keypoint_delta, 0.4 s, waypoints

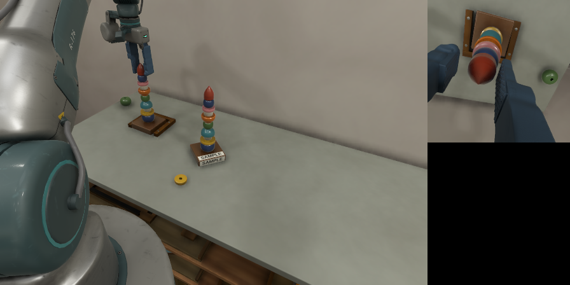R -268 332 875, 0 100 1, -85 0 52, 47. Base. Camera 1352, 2 60 80, 100 -4 0

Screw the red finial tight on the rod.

R500500484504500556493500441
